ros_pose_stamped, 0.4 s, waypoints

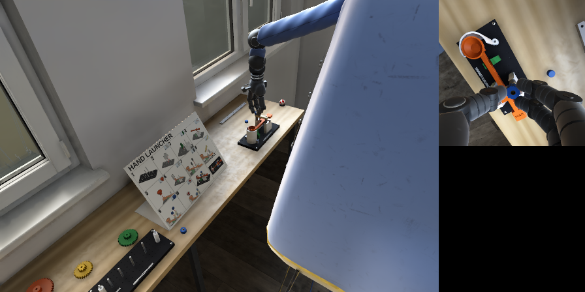R 662 -669 897, 0 0 -100, 84 -54 0, 12, tips 0 -19 176, 15 16 177, -15 15 178. Base. Camera 8 454 1701, 50 -61 -62, -81 -58 -8
pose: {position: {x: 0.6623, y: -0.6686, z: 0.8969}, orientation: {x: 0.876, y: 0.482, z: 0.000, w: 0.001}}
gripper: {position: 0.0123}
thumb: {thumb_x: 0.0000, thumb_y: -0.0192, thumb_z: 0.1764}
index: {index_x: 0.0152, index_y: 0.0161, index_z: 0.1775}
middle: {middle_x: -0.0152, middle_y: 0.0152, middle_z: 0.1777}
base: {forward: 0.0000, left: 0.0000, turn_left: 0.000}

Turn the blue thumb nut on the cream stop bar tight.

pose: {position: {x: 0.6631, y: -0.6691, z: 0.8984}, orientation: {x: 0.945, y: 0.328, z: 0.003, w: 0.000}}
gripper: {position: 0.0205}
thumb: {thumb_x: 0.0000, thumb_y: -0.0239, thumb_z: 0.1768}
index: {index_x: 0.0152, index_y: 0.0207, index_z: 0.1776}
middle: {middle_x: -0.0152, middle_y: 0.0196, middle_z: 0.1779}
